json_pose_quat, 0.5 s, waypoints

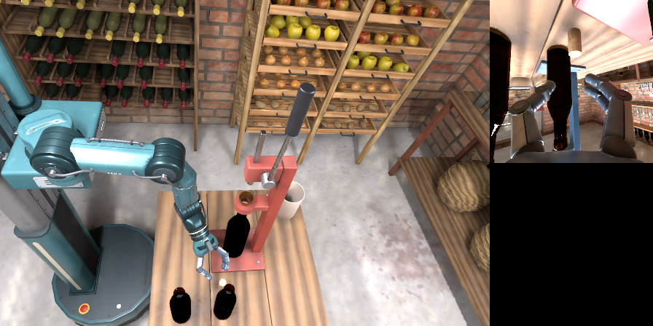R 512 -286 102, 40 -66 -64, 86 51 0, 41, tips 0 -30 122, 10 25 122, -10 25 122. Camera 434 -616 1091, 17 60 -78, 99 -10 13
{"arm": {"position": [0.512, -0.286, 0.102], "rotation": [0.372, 0.447, 0.786, -0.209], "gripper": 0.041, "thumb": [0.000, -0.030, 0.122], "index": [0.010, 0.025, 0.122], "middle": [-0.010, 0.025, 0.122]}}

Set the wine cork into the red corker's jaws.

{"arm": {"position": [0.527, -0.295, 0.083], "rotation": [0.351, 0.455, 0.792, -0.204], "gripper": 0.046, "thumb": [0.000, -0.031, 0.122], "index": [0.010, 0.030, 0.123], "middle": [-0.010, 0.030, 0.123]}}
